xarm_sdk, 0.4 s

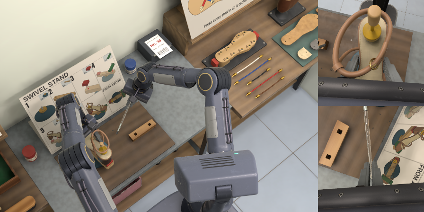R 594 -206 914, 13 30 -95, 82 51 27, 4. L 522 25 927, -49 -8 -87, -16 99 0, 51. Base. Camera -161 325 2590, 35 -32 -88, -62 -78 4
right.set_servo_cartesian([593.8, -206.4, 913.9, 163.9, -10.2, 124.7])
right.set_gripper_position(31)
left.set_servo_cartesian([522.5, 24.7, 927.3, -179.9, -30.1, -171.1])
left.set_gripper_position(390)
base.move(0.0, 0.0, 0.0)

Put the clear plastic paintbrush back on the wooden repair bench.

right.set_servo_cartesian([586.0, -217.4, 937.4, 179.6, -13.1, 129.5])
right.set_gripper_position(0)
left.set_servo_cartesian([522.5, 24.7, 925.6, -179.9, -30.1, -170.9])
left.set_gripper_position(258)
base.move(0.1, 0.0, 0.0)
